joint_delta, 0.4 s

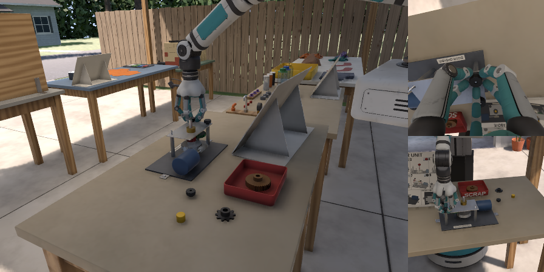R joints -3 65 61 0 54 143, 748 37 106, 0 0 -100, -76 -65 0, 30, tips 0 -24 146, 22 -6 146, 14 17 146, -13 19 145, -22 -7 145. Torso joints 832. Camera 44 775 438, 61 -70 -37, -76 -65 -3

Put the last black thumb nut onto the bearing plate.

R500488504502509441506t500498500i502499501m501503501r498501501l498499501
